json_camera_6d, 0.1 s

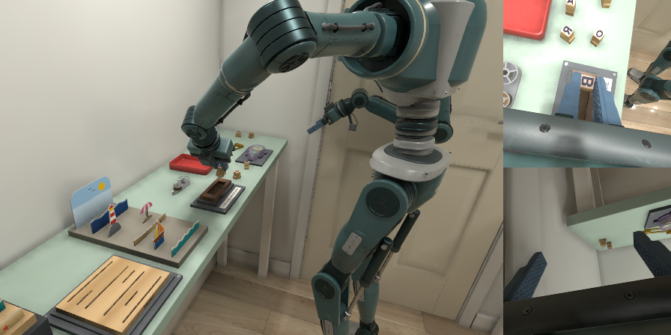R 265 -171 1239, -67 43 60, -47 38 -80, 110. L -90 -7 855, 16 46 87, 95 17 -26, 17. Base. Camera 438, 5 -91 -41
{"right": {"position": [0.265, -0.171, 1.239], "rotation": [0.572, 0.818, 0.056, -0.466, 0.381, -0.799], "gripper": 0.110}, "left": {"position": [-0.090, -0.007, 0.855], "rotation": [0.269, -0.871, 0.411, 0.951, 0.171, -0.259], "gripper": 0.017}, "base": [0.000, 0.000, 0.000]}

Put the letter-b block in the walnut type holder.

{"right": {"position": [0.265, -0.171, 1.239], "rotation": [0.572, 0.818, 0.056, -0.466, 0.381, -0.799], "gripper": 0.110}, "left": {"position": [-0.090, -0.001, 0.856], "rotation": [0.269, -0.871, 0.411, 0.951, 0.171, -0.259], "gripper": 0.000}, "base": [0.000, 0.000, 0.000]}
